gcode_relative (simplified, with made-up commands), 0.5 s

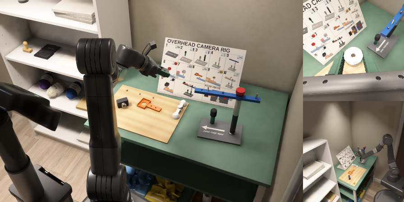R 600 115 304, 67 -37 -65, -48 -88 0, 39. Camera -343 -483 1143, 60 43 -67, 56 -83 -3

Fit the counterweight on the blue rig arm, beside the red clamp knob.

G91 G1 X35.2 Y-110.2 Z25.2 A0.0 B0.1 C-5.2 S0.0
